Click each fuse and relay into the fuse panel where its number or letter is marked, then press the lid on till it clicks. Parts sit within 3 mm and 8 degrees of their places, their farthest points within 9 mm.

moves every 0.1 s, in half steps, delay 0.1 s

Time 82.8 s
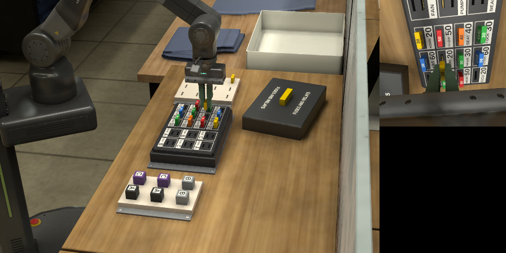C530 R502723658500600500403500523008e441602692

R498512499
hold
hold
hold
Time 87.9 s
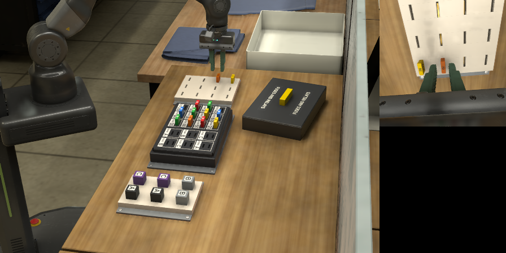C530 R514729733500600499403500523022e446607730

R498532499
R498516499
hold
R498500499
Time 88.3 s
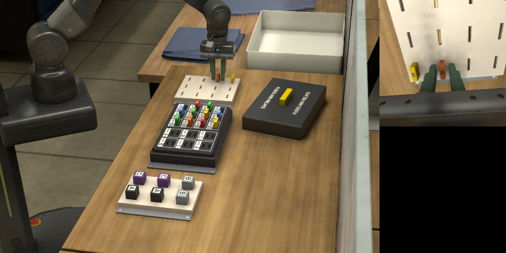C530 R514737734500600500403500523022e451611732

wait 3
R498498499
R499498497
hold
hold
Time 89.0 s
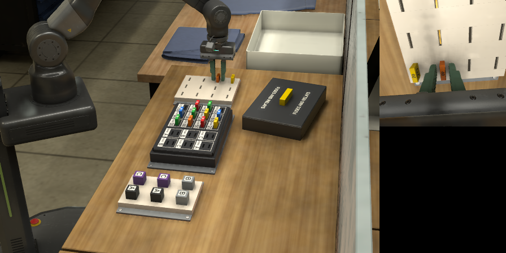C530 R514737734500600500403500523022e451611731

hold
R498498499500498500478
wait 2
R497500501
hold
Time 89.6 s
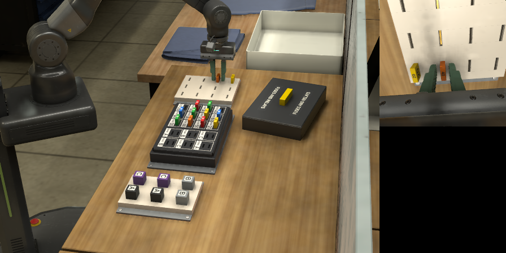C530 R514737733500600500402500522021e451611731

hold
R498492499
R498478499
R498458492
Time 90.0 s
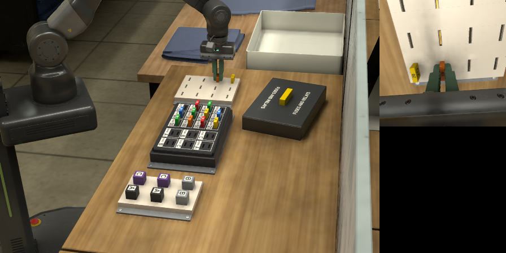C530 R514737733500600500402500522008e450610731

R496442477
R498440453
R499450424
R499466403
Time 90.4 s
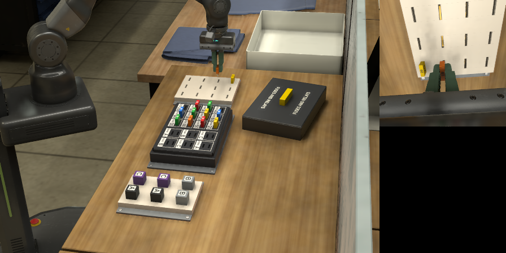C530 R514726728500600500402500522008e445605727

R498480396
R499490394
R499496394
R499498394
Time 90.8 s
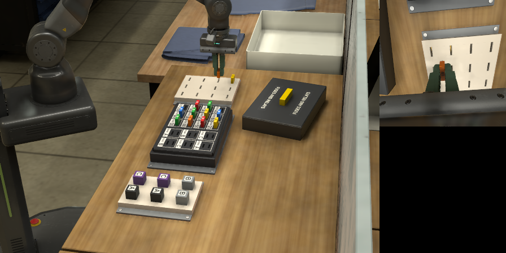C530 R514721706500600500402500522008e444602715

R498498396
R498500396
R501502395
R499508410
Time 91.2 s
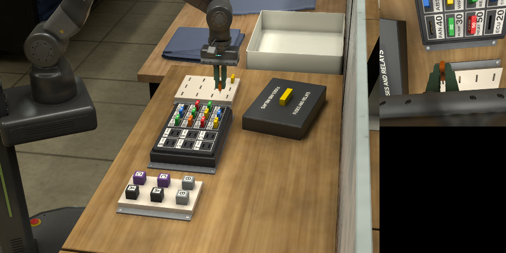C530 R514721682500600500402500522008e445603704

R498516437
R498520467
R500516488
R498510499
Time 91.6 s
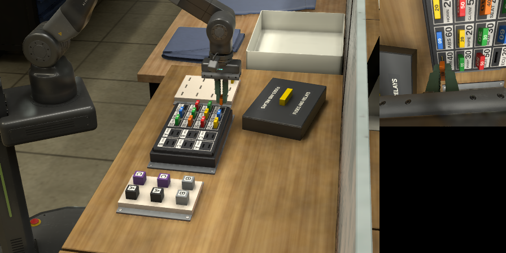C530 R514724667500600500402500522008e449607696

hold
hold
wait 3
R498498504
hold
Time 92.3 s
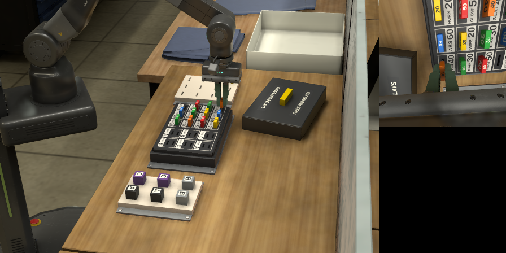C530 R514726667500600500402500522008e449608696

R496498503
hold
hold
R497506501
R497516501
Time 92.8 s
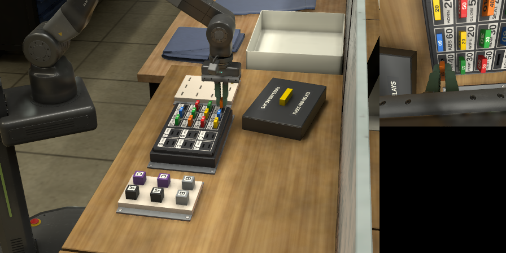C530 R514726667500600500402500522008e449607696

R499518502
R497518501
R497522501
R497522501
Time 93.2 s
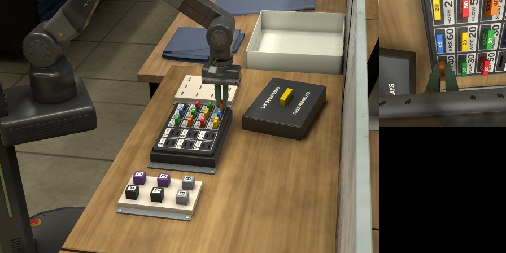C530 R514728667500600500402500522008e451609696

R499526502
R499530502
R499534502
R499534502
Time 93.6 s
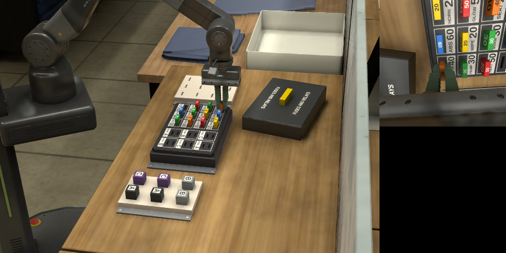C530 R514729667500600500402500522008e451609696

R497512501
R497498501
R497494501
hold
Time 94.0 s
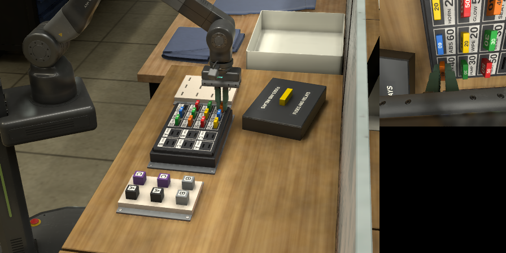C530 R514730667500600500402500522008e451609696

hold
R497494501500502500514
hold
hold
hold
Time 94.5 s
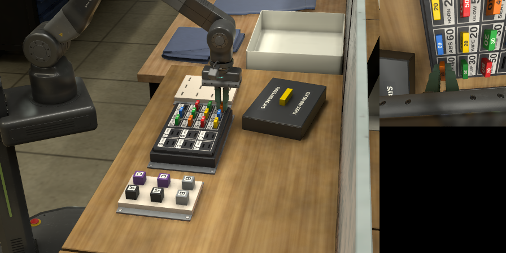C530 R514730667500600500403500523008e451609696

R499492502
R498478504
R499464518
R505458541
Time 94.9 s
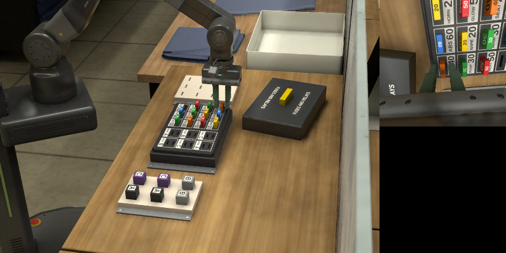C530 R514727667500600500403500523022e450608696

R511468568
R514484590
R516494603
R517498605
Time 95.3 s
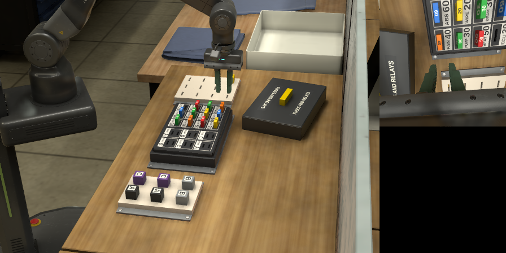C530 R516721678500600500403500523022e447605704

R517498605
R517500605
R517502605
R517506605
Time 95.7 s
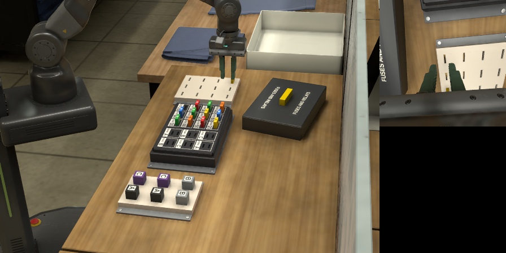C530 R521720704500600499403500523022e448606715

R516518600
R513540592
R511554568
R505558532
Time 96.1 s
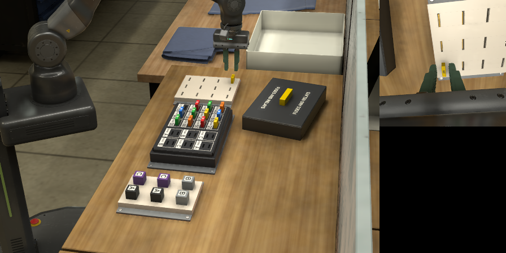C530 R525725727499600499403500523022e452610726

R501548507
R500532500
R498516499
hold
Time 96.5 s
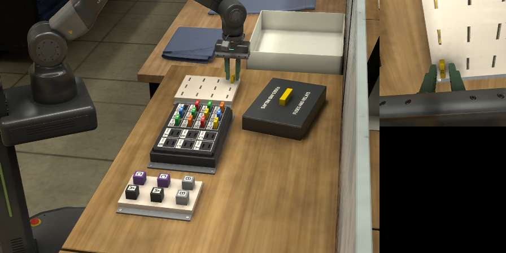C530 R526736731499600499403500523022e457616730

R497500501
hold
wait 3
R499500497
hold
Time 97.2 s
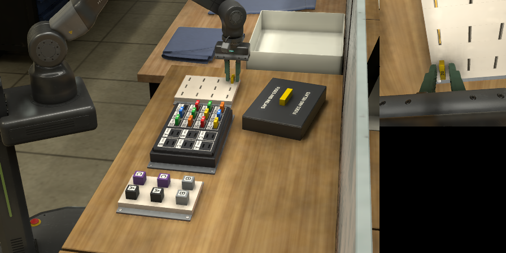C530 R526737731500600500403500523022e457617730

R498498499
hold
hold
R498498499500498500478
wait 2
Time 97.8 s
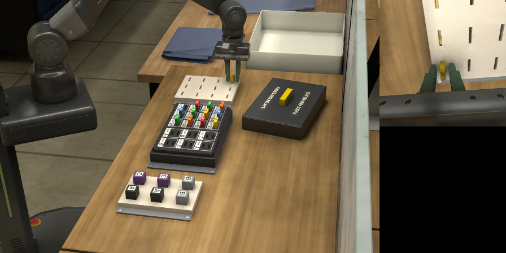C530 R526737731500600500403500522020e457617730

hold
R497496501
R497484501
R496468498
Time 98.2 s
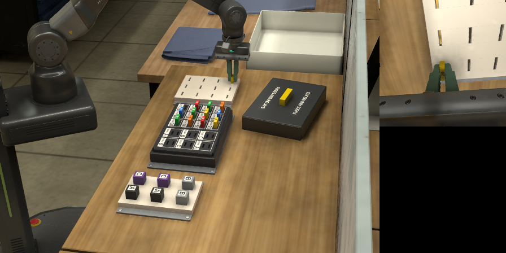C530 R526736731499600500402500522008e457616730

R489448487
R478436470
R460444444
R444460423
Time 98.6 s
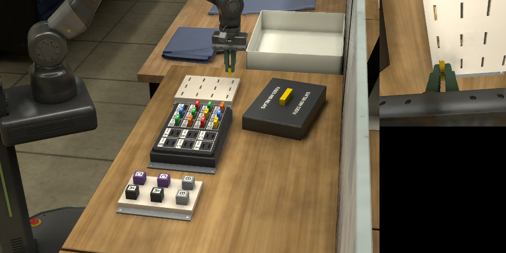C530 R523725726500600500402500522008e451610727

R438476413
R437486411
R436494410
R436498410
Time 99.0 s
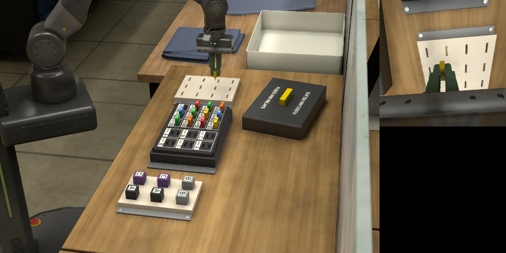C530 R510721707500600500402500522008e442601717

R436498410
R437500411
R437500411
R437504415
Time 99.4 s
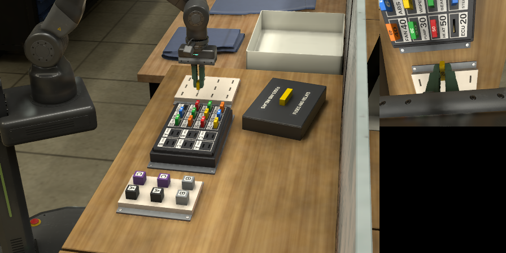C530 R496721686500600500402500522008e435596707

R452512434
R469520458
R486520481
R493516496
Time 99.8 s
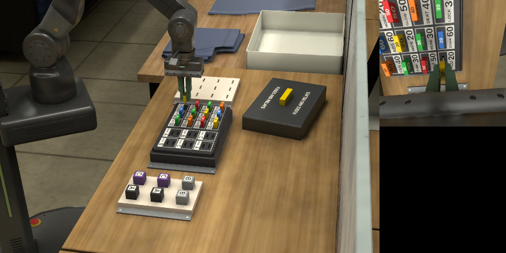C530 R487724673500600500402500522008e432595700

R497508501
R499502502
hold
hold
hold
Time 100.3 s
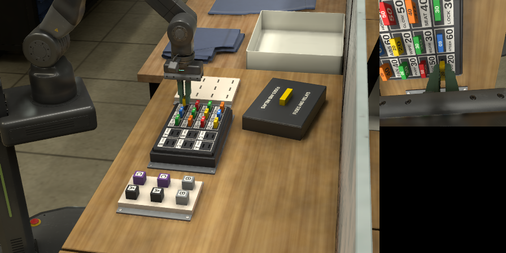C530 R486726673500600500402500522008e434596700

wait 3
R498498504
hold
R497498501
hold
R497502501
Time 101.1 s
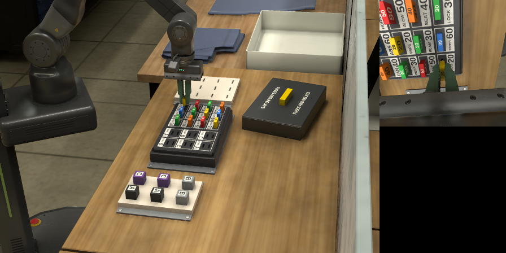C530 R487726674500600500402500522008e434596700

R497510501
R497516501
R500518500
R497520501500502500500
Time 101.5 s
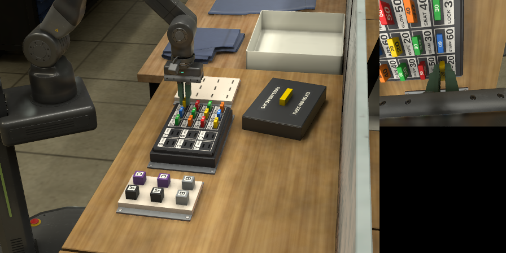C530 R487728673500600500402500522008e435597699

R497520501
R497526501
R497528501
R497530501
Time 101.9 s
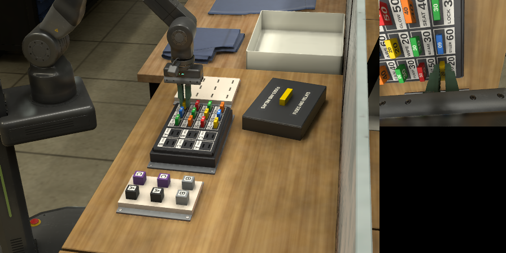C530 R486730673500600500403500523008e436597699

R500500500500500500500
hold
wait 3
R497496501
R496492503500500500500
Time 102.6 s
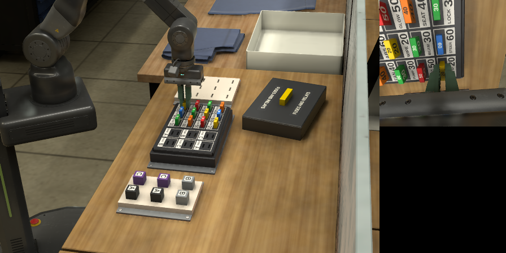C530 R487730673500600500403500523008e436598699

R496490503
hold
hold
R496490503500500500514
hold
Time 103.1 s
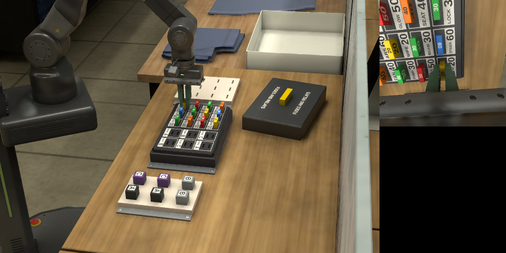C530 R487730673500600500403500523008e436597699

hold
hold
hold
hold
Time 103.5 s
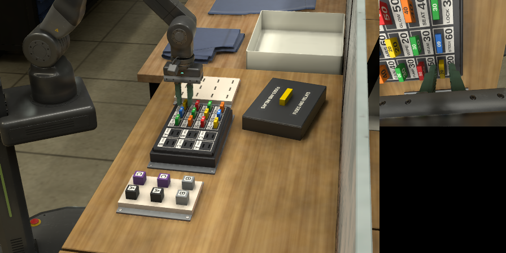C530 R486728674500600500403500523022e435597700

R497492501
R497478501
R496458495
R491442484
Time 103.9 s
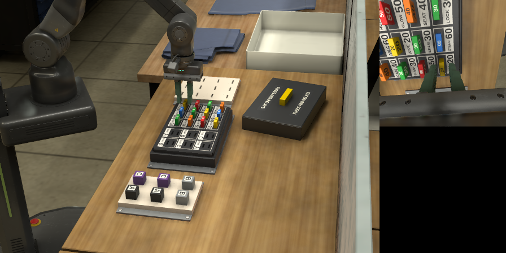C530 R486726674499600500403500523022e434596700

R482446458500500500517
R472468427
R467488406
R466496401
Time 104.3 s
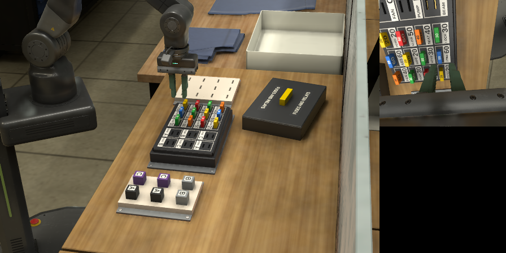C530 R483716664500600500403500523022e426592697

R466498401500500500500
R465500403
R465500403
R463498402
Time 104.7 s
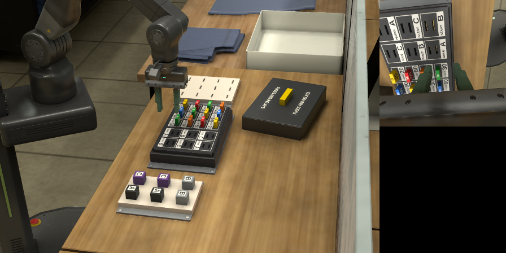C530 R474716639500600501403500523039e425594686

R463498402
R465498403
R465500403
R466500401
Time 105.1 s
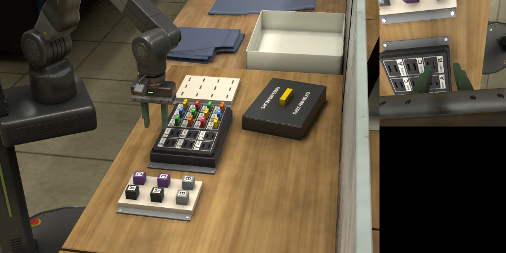C530 R467716617500600501403500523039e424597674

R465504403
R466510404
R471530416
R477560435
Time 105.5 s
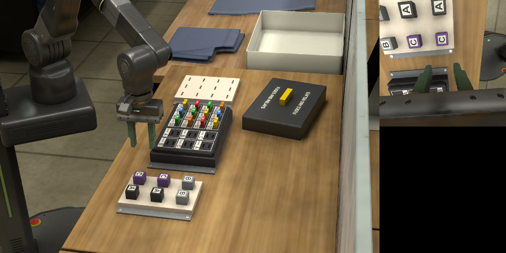C530 R459718595500600500403500523039e423603661

R484572459
R494568483
R498552499
R500532504
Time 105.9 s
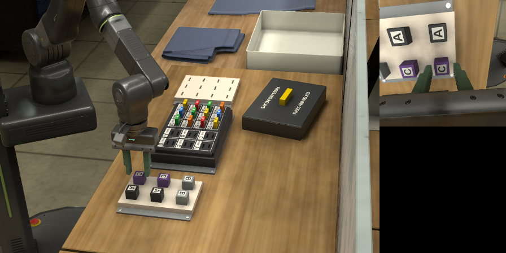C530 R456733587499600501403499523039e427612650

R499516502
hold
hold
hold
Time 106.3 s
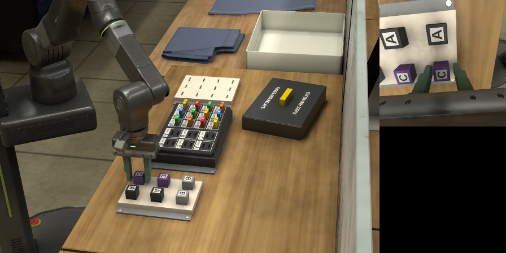C530 R456737587500600500403500523039e428614648

hold
hold
R501498503
hold
hold
hold
R499500502500500500461
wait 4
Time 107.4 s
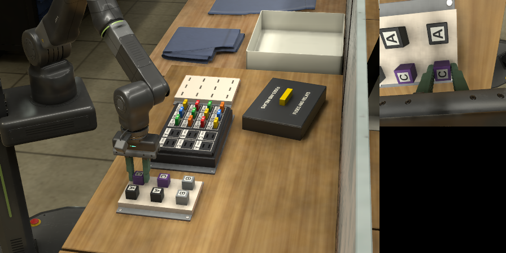C530 R457736587499600500403499523027e428614649

R499498502
R499490502
R499476502
R503460506
R514444517
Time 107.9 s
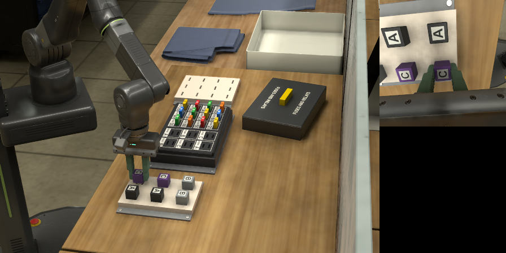C530 R457734587500600500403499523027e428613649

R533442532
R554452551
R568468563
R572480567
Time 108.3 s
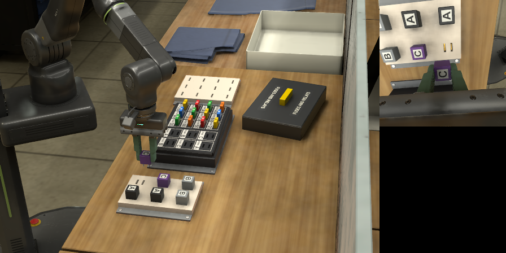C530 R464723594500600500403500523027e428607657

R574490568
R575496571
R573498570
R574498568
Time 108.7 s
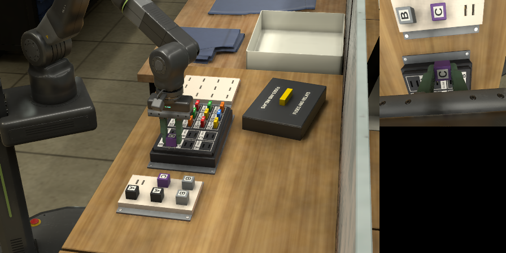C530 R481720609499600500403499523027e434606667

R574498568
R573500570
R563506560
R543516542
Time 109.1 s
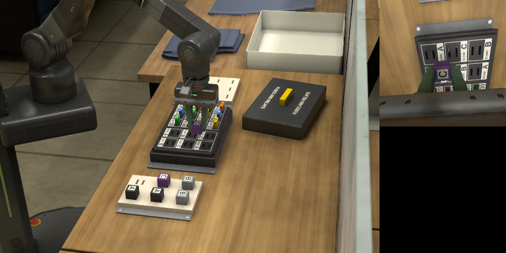C530 R498720624499600500403499523027e442608674

R523518524
R508516511
R499510502
hold
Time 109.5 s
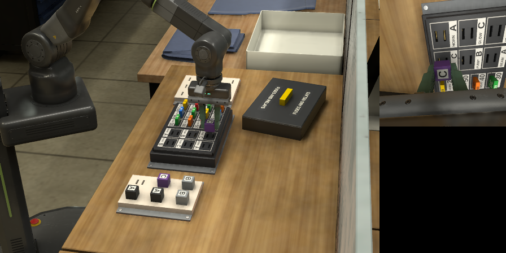C530 R504724630499600500403499523027e446611677

hold
R497498501498500499500
hold
hold
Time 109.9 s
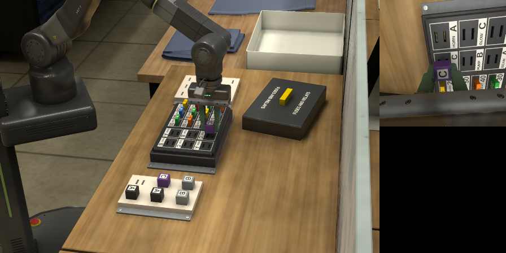C530 R504725630500600500403500523027e446611677

R497506501
R497514501
R497516501
R499516502
